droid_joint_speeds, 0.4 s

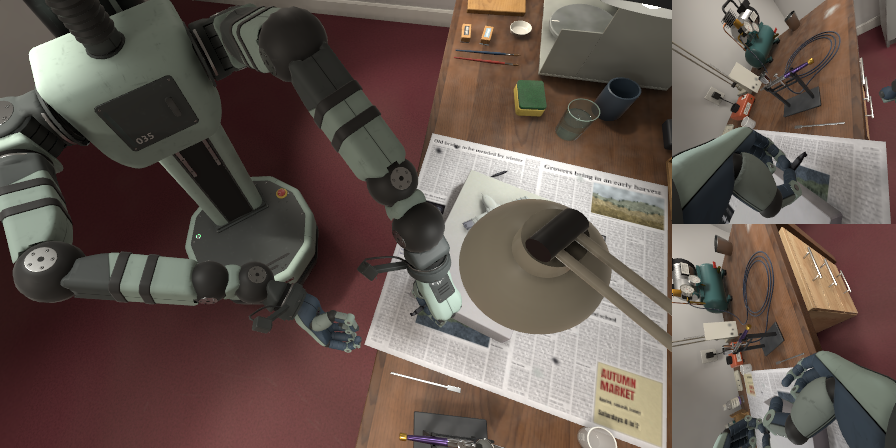R joints 89 6 71 74 8 29 78, 658 149 896, 58 79 21, 49 -13 -86, 9, tips 15 24 91, 15 55 91, 5 36 62, -8 34 56. L joints 124 5 -6 65 -4 -29 2, 672 270 878, -13 -4 -99, -99 -10 13, 0, tips 14 -30 91, 16 -45 92, 6 -37 57, -8 -35 51. Torso joints 620. Camera 744 114 1522, -41 14 -90, 48 87 -9

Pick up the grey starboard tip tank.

[-0.11, -0.19, 0.31, -0.42, 0.27, -0.27, 0.38, 0.89, 0.000, 0.000, 0.000, 0.000, 0.000, 0.000, 0.000, 0.000, 0.000, 0.000, 0.000, 0.000, -0.16, -0.33, 0.19, -0.47, 0.56, -0.57, 0.75, 1.00, 0.000, 0.000, 0.000, 0.000, 0.000, 0.000, 0.000, 0.000, 0.000, 0.000, 0.000, 0.000, 0.000]
